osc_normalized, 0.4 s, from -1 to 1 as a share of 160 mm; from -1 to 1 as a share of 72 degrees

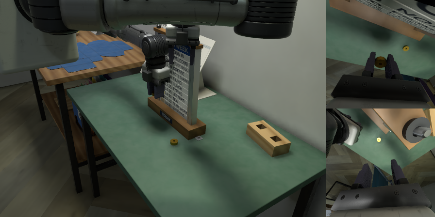R 394 -144 1037, 0 0 -100, 79 -62 0, 50. L 382 -11 869, 1 0 -100, 15 -99 0, 27. Camera -94 -813 1337, 46 73 -50, 85 -53 1

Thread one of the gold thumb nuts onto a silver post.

[-0.052, 0.005, -0.675, 0.005, -0.003, 0.563, -0.06, -0.038, 0.343, 0.560, 0.000, 0.005, 0.213, 1.00]
